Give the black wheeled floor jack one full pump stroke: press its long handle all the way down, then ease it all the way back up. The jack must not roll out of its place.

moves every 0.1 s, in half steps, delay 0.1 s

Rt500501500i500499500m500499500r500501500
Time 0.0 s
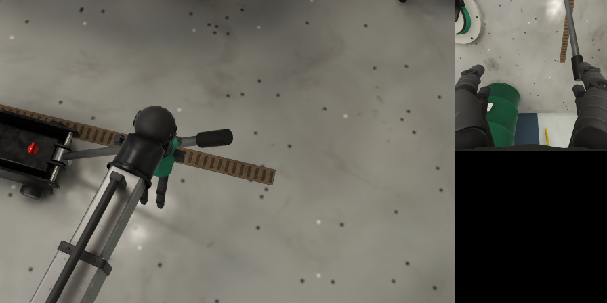C569 R482794349500600500523500597126t518426647i518574647m482574647r482426647e473732326

R504500504504500498500t500509500i500491500m500491500r500509500
R512500510508500494500t500512500i500488500m500488500r500512500
R522498520516500488500t500511500i500489500m500489500r500511500
R533494533524498482500t500508499i500490499m500490499r500510499
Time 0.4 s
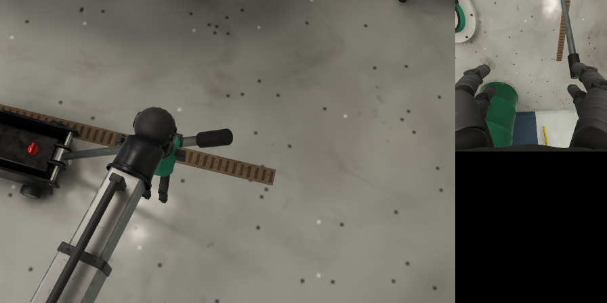C569 R485794352505600507522492597109t518438647i518562647m482562647r482438647e472732324

R541486541530498475500t500506500i500489500m500489500r500511500
R549476551537498469500t500505500i500489500m500489500r500511500
R551462555543496465500t500506500i500488500m500488500r500512500
R549450555545494465500t500507500i500489500m500489500r500511500
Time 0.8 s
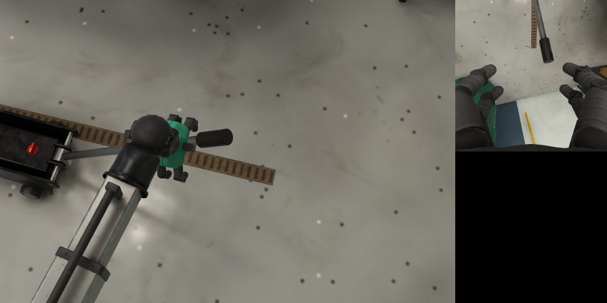C569 R496788363525591533515462591088t518445647i518549647m482549647r482451647e471732320

R543438551545492463500t500508500i500489500m500489500r500511500
R537428549545490463500t500508500i500495500m500495500r500505500
R527418544545488463500t500509500i500495500m500495500r500505500
R521410538545488463500t500509500
